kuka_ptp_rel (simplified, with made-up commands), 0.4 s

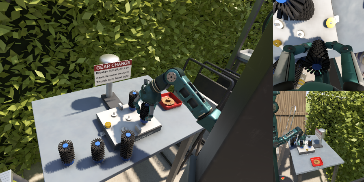R joints -64 -6 124 19 -79 156, 184 310 101, -1 7 -100, 2 -100 -7, 42, tips 0 -29 151, 26 15 151, -25 15 151. Torso joints 761. Base. Camera -390 206 624, 79 22 -57, 33 -94 10

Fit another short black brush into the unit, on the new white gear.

PTP_REL {A1 0.17, A2 -0.72, A3 -1.72, A4 0.30, A5 2.28, A6 -0.96}
GRIP(26.9)
